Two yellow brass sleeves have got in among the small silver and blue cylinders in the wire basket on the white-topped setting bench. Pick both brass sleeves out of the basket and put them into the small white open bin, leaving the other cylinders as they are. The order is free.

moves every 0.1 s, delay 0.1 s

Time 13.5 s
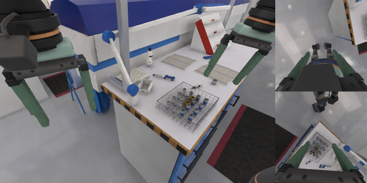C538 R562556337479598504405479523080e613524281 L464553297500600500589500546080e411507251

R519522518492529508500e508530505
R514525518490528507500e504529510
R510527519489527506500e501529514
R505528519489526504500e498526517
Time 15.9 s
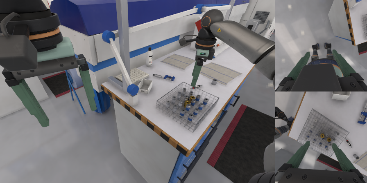C538 R561582375500600500536500593080e593542315 L464553297500600500589500546080e411507250

R500500500
hold
R500500500500501500460
R500506500501515502460
R499512501503532505460
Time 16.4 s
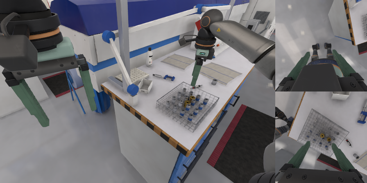C538 R560583376499600501544500590068e594543315 L464553297500600500589500546080e411507250

R499515502505540506500
R499516502506542506500
R500516502506543505500
R501515503506543504500
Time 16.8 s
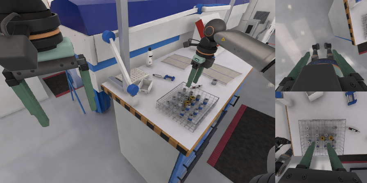C538 R560588376494599510584500554037e598546312 L464553297500600500589500546080e411507250

R501515503507543502500e509501490
R502515502508543501500
R502514502508544500500
R503515501507544499500
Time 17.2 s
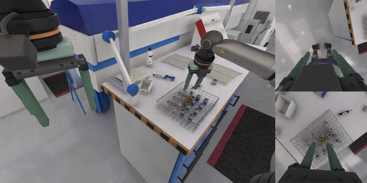C538 R561595377502597522600500493037e602547308 L464553297500600500589500546080e411507250

R503515501507543498500
R504515500507542497500
R503516500505532497500
R501518500502518498500
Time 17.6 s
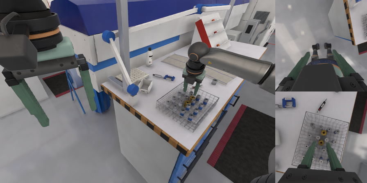C538 R562602377521595525577500436037e600548311 L464553297500600500589500546080e411507250

R501514500501508499500
hold
hold
hold
